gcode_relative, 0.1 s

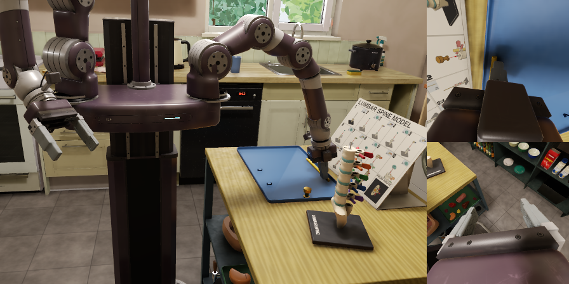R 298 -163 303, 58 53 -62, 74 -65 13, 94. L -15 665 26, 1 24 -97, -5 -97 -24, 0. Base. Camera 1101 -48 627, -90 23 -36, 22 97 4

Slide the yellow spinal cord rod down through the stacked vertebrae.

T2 G91 G1 X0.8 Y0.4 Z3.0 A-0.6 B-0.2 C0.0 S0.0
